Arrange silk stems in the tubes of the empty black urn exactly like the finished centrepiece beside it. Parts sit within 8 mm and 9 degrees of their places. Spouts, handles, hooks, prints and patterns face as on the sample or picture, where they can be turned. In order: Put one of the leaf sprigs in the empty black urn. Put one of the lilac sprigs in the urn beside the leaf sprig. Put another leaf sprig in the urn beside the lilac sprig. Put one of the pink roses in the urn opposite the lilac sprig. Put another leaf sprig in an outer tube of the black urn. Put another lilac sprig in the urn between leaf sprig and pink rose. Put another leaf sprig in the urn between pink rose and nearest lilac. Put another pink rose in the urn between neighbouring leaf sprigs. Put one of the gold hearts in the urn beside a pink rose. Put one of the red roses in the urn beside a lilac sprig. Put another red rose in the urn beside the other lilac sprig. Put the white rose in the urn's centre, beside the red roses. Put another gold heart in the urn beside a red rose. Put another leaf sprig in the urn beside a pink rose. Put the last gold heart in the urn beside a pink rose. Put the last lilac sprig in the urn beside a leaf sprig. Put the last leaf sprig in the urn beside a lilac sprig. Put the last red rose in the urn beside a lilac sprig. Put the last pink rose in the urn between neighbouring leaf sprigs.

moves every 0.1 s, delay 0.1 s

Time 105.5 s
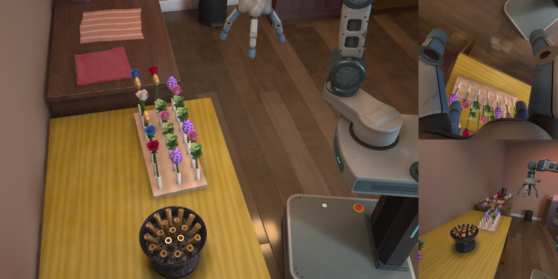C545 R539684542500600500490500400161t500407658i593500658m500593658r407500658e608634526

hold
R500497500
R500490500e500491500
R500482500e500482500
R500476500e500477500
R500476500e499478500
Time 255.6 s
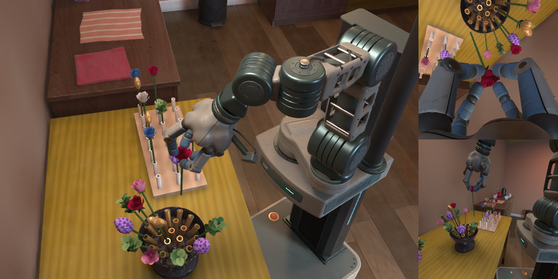C545 R491668394450586513414452486027t500479656i522500657m500524657r475500657e579620419

R509520454501494501500i486502494m499485494r514502494e500503483
R506521460500496501500i486503494m499485494r514503494e500504483
R503520475i486503493m499485494r514503494
R500517489t500506498i486503493m499485493r514503494
R499511498i486503493m499485493r514503494
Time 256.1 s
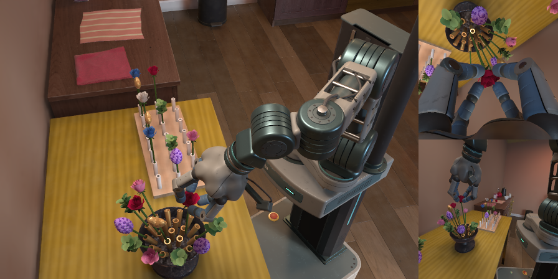C545 R494679377448585511415451481026t500479656i522500657m500524657r475500657e578622413

Ri486503493m499485493r514503493
R500500500500499500500i486503493m499485493r515503493
R499499501i486503493m499485493r515503493
Ri486503493m499485493r514503493
Ri486503493m499485493r514503493
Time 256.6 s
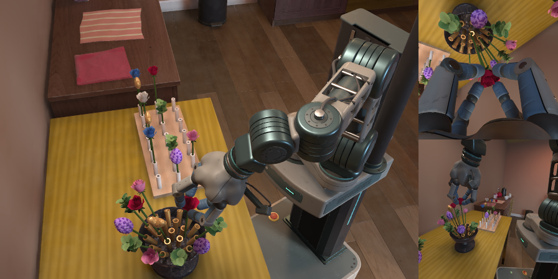C545 R494680377448585511415451480026t500479656i522500657m500524657r476500657e578621413

Ri486503493m499485493r514503493
Ri486503493m499485493r514503494
R500501500500500502500i486503493m499485493r514503494
R501501500500499505500i486503493m499485493r514503494
R502503500500499505500i486503493m498485493r515503494
R501504500i487503493m498485493r515503494
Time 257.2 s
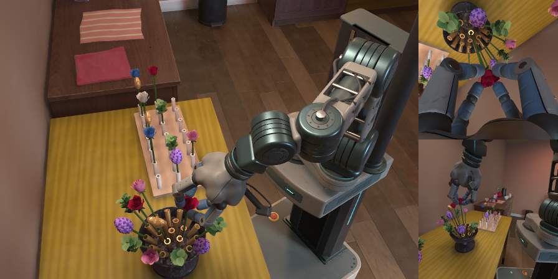C545 R494680377445583511418447479026t500479656i522500657m500524657r475500657e580621414

R499508501501500501500i487503494m498485493r515503494
R498512502i487503494m498485493r515503494
R498515503i486503494m498485493r515503494
R498516503i487503493m498485492r515503493
R497516502i486503493m498485492r515503493
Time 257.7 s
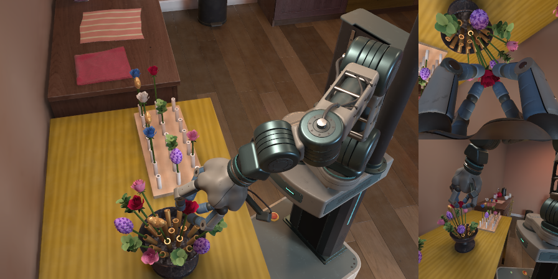C545 R493686378443581511418446479026t500479656i523500657m500524657r476500657e580621414

R499515501500500501500i486503493m498485493r515503493
R500512501i487503493m498485493r514503493
R500508500501500501500i487503493m498485493r514503493
R500505500i487503493m498485493r514503493
Ri487503494m498485493r515503493
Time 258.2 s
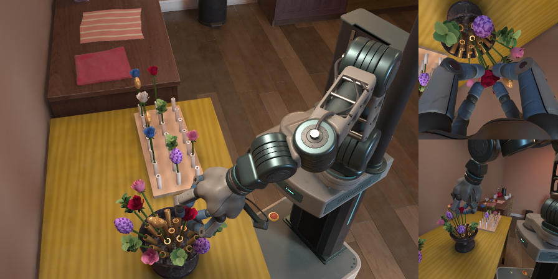C545 R493692378442581512419445478026t500479656i523500656m500524657r476500657e580622413

Ri487503494m498485493r515503493
Ri487503494m498485493r514503494
Ri487503494m498485493r514503494
R500499500t500503499i493502497m499492497r507502497
Rt500499500i501500500m500501500r501500500
R501498500t500498500i502500500m500502500r498500500
R501498500t500496500i504500500m500504500r496500500
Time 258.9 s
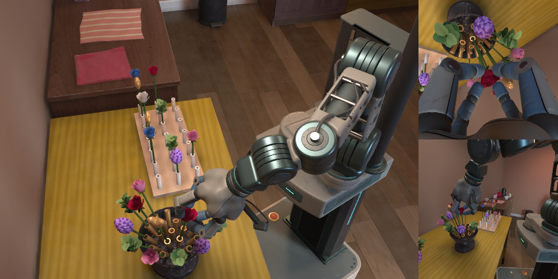C545 R493692378442581512419445478029t500478656i524500657m500526657r475500657e580622414

R504495499t500488500i510500500m500510500r489500500
R508490498t500484501i515500500m500515500r485500500
R511483500m500511500r489500500
R511479505i507500500
R507476517499501500500t500497500
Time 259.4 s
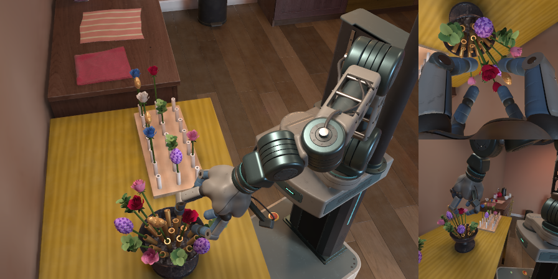C545 R497687378442581512419445478059t500462657i538500657m500540657r460500657e583621416

R502474531498501500500
R497475544496502500500
R492479551495502499500
R489485554495503499500
R487492555495503498500
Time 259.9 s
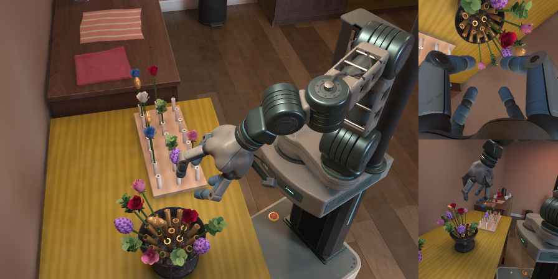C545 R496675398443582508418444484062t500460657i540500657m500540657r459500657e592620429

R485498555494503498500
R484503555495503497500i501500500
R483506554495503497500e497504469
R482509552495502497500e480499464
R481510552495502497500
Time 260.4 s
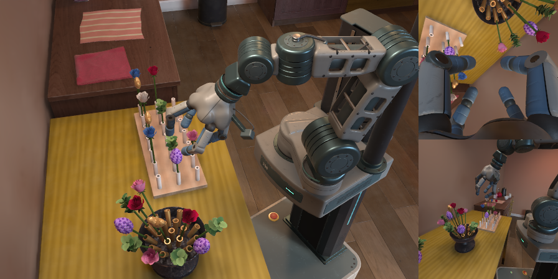C545 R488675426447585504415447494062t500460657i540500657m500540657r459500657e593623420

R479511552495503496500
R478511552495503496500
R478511552495502496500
R477511551495502496500
R475511551496503495500
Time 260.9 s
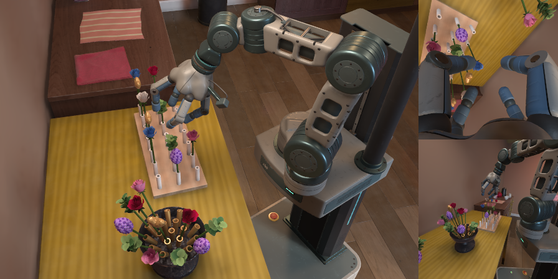C545 R478681453453588498412453502062t500459657i540500657m500540657r459500657e565620420

R475510550496503495500
R474510550496503495500
R474510549497503495500
R474510547498503496500
R478511539499502498500
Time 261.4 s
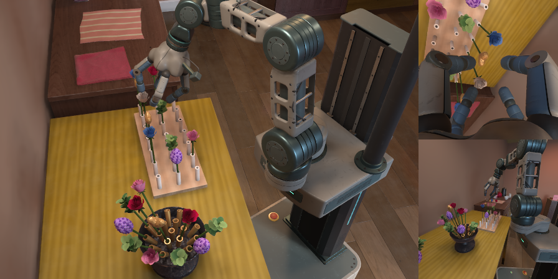C545 R465686479462592494408463510062t500459657i540500657m500540657r459500657e539622441

R482512528
R489510515500500500500
R495504505
hold
hold
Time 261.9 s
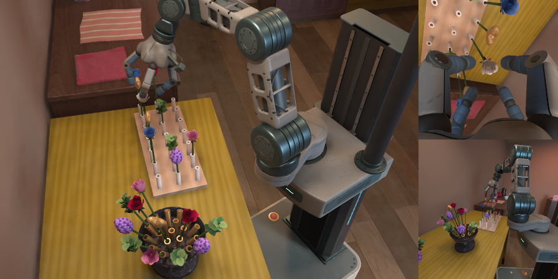C545 R458691490464593494407465511062t500459657i540500657m500540657r459500657e533624448

hold
R496509498t500505500i495500500m500495500r505500500
R493518497t500511500i489500500m500489500r511500500
R492520497t500511500m500489500r511500500
R494514498501500500500t500512500i489500500m500489500r511500500
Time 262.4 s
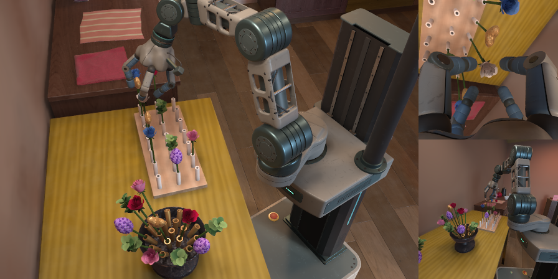C545 R456696489464593494407464511048t500467657i534500657m500534657r466500657e532625448

R497508499t500510500i489500500m500489500r511500500
R498504500t500502499i497500499m500497499r503500499
Rt500504498i492500497m500492497r508500497
Rt500508496i487500494m500486494r513500494
Rm500486494r513500494
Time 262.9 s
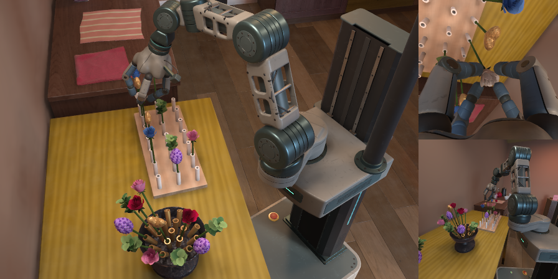C545 R455699489463593495407464510030t500476656i525500656m500525657r475500657e531625448

hold
Ri488500495
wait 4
R500499500
R500493500
R500484500
R500474500
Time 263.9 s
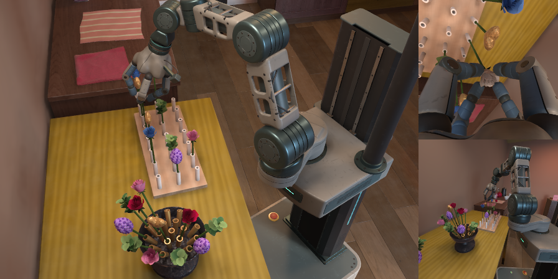C545 R455697489463593495407464511029t500477656i524500656m500525656r476500656e531625448

R500467500
R499467499
R497471496
R491478487499500501500
R485484476498499503500
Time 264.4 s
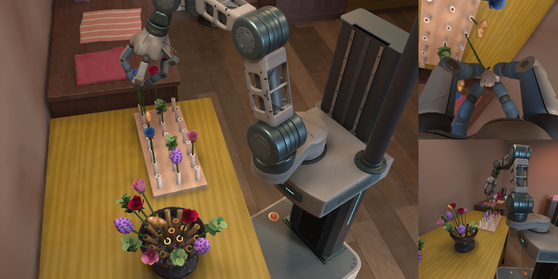C545 R454681487463593495407464511029t500477656i524500656m500525656r476500656e530623448

R484486463496497506500
R489485455495496507500
R500483452496496506500
R511481451498496505500
R520480453499497503500
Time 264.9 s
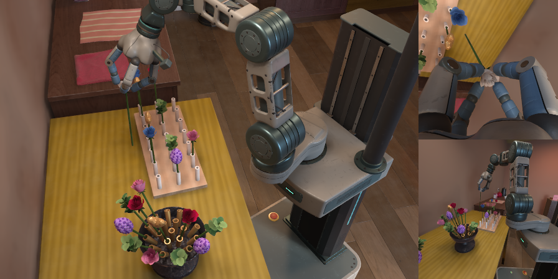C545 R449673466455589488411456508029t500477656i524500656m500525656r476500656e537621439

R524480456499497501500
R526481458499497499500
R528483458500497499500
R530485457500497499500
R529487455500496499500
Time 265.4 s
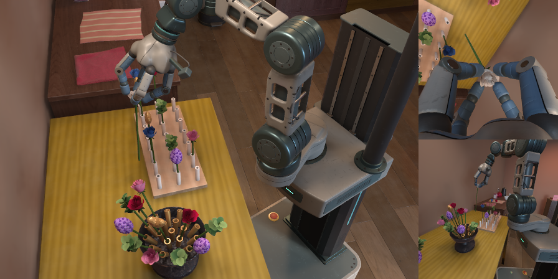C545 R462663443454588486411454504029t500477656i524500656m500525656r476500656e551620427

R526492455500497499500
R523496453501497498500
R520498449502497497500
R515501448502497496500
R511504447502498496500
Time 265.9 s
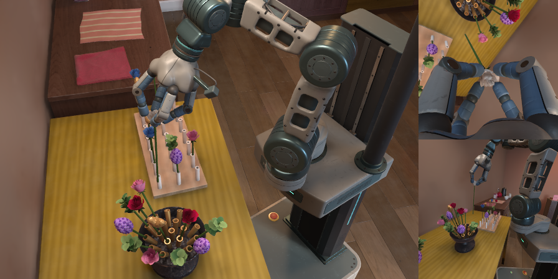C545 R475659418458589485410457499028t500477656i524500656m500525656r476500656e566621422

R509507448502498496500
R509510452502498496500
R508513460502499497500i487500494m501486494
R505515474
R503515487501500500500
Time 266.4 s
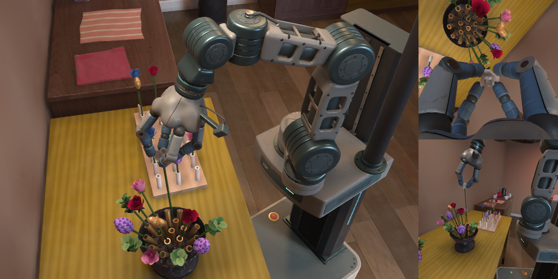C545 R479665394465593487407464494028t500477656i524500656m500524656r476500656e570620422

R500510497
hold
hold
hold
hold
R500500500499500502500
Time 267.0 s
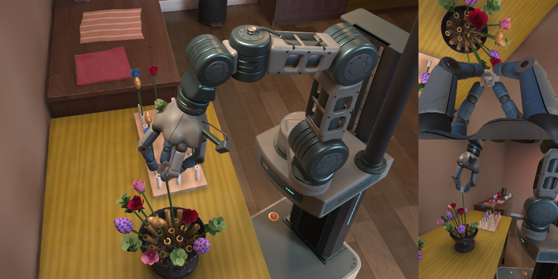C545 R480668392465593488407464494028t500477656i524500656m500524656r476500656e570620422

R501501500499500503500
R501502500499500503500
R500504500
R500508500500500501500
R500511500
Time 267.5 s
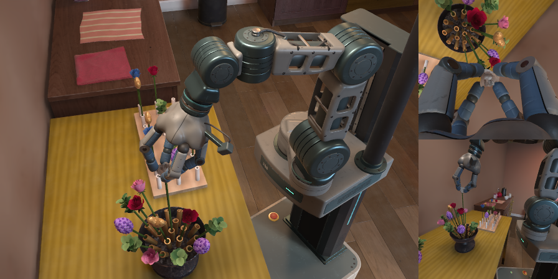C545 R480669392462591486408461495028t500477656i524500656m500524656r476500656e573620423

R500514501
R500516501
R500517500
R501515500
R500512500
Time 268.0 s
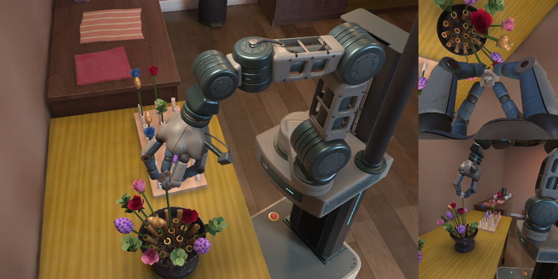C545 R480677392461591487408460495028t500477656i524500656m500524656r476500656e574620423

R500508500
R500504500
hold
hold
hold
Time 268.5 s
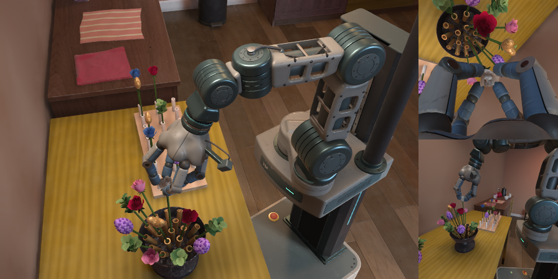C545 R480680392461591487408460495028t500477656i524500656m500524656r476500656e574620423

R500500500
hold
Rt500506498m501486493r511500495
hold
hold
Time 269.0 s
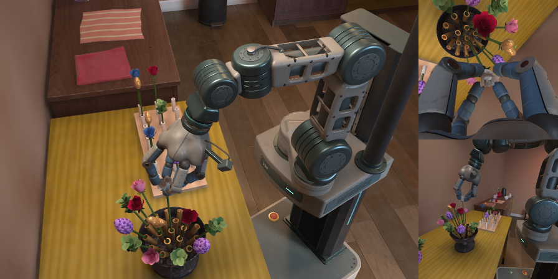C545 R480680392461591487408460495028t500477656i524500656m500524656r476500656e574620423

hold
Rt500503499i493500497m501492497r506500498
R500499500t500501500i499500500m500499500r501500500
R501498501t500498500i502500500m500502500r498500500
R501496501t500496500i504500500m500504500r496500500e503500497
R503492502t500489500i509500500m500509500r491500500
R506486503t500485500i514500500m500515500r486500500
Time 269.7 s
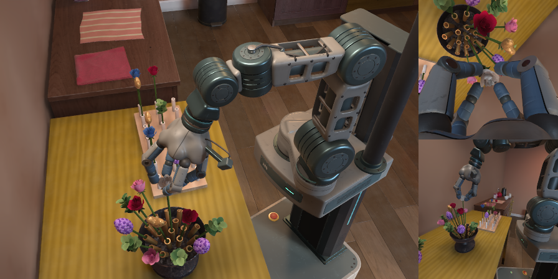C545 R481678392461591487408460495039t500472657i529500657m500529657r471500657e575620422

R507480508500501500500t500488501i511500501m500511501
R507476515499502499500
R504477528498504497500
R499482541497506495500m500501500r499500501
R493492550496508494500i501500500
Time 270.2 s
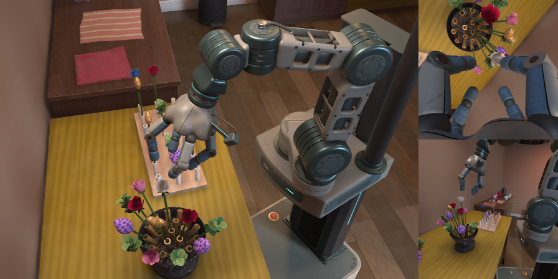C545 R483668403463592486407463501061t500460658i540500658m500540658r460500657e576620422

R491501554496509493500
R490509553496509492500
R488515553496510492500
R486518551497510492500
R486520550498510492500
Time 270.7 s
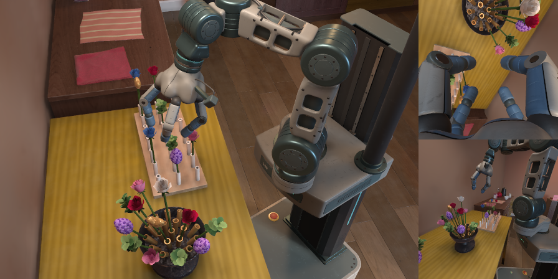C545 R478672430472595486405475519062t500460658i540500658m500540657r460500658e558620423

R484521548498510492500
R483522547498510493500
R482523546499510493500
R482525544500510493500
R481525543501511493500
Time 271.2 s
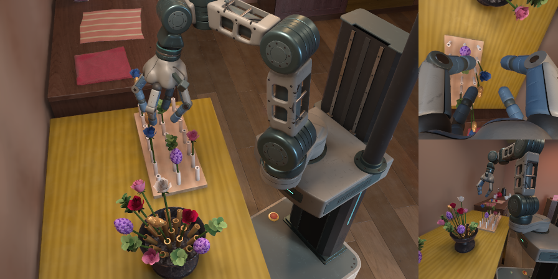C545 R470684455483598486407489536062t500460658i540500658m500540657r460500658e541621435

R480526542501510494500e472511523
R480526541502509495500e472515523
R481526537502507496500e474514520
R485523527502505498500e482511513
R490520517
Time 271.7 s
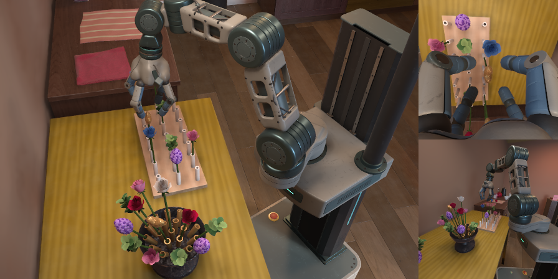C545 R460698475491599489413497549062t500460658i540500658m500540657r460500658e527627446

R496511507
R498503501
hold
hold
hold
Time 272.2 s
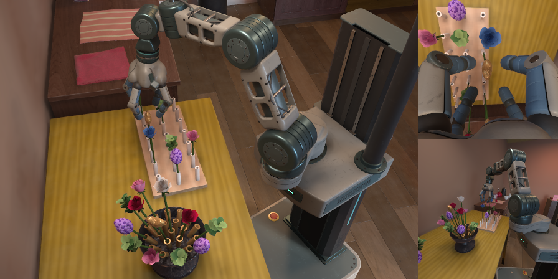C545 R459701477490599490413496550062t500460658i540500658m500540657r460500658e526628447

hold
R500510499500502500500t500505500i495500500m500495500r506500500
R500518499500504500500
R499520499500504501500t500505500i495500500m500495500r506500500
R499515499500503501500t500505500i495500500m500495500r506500500
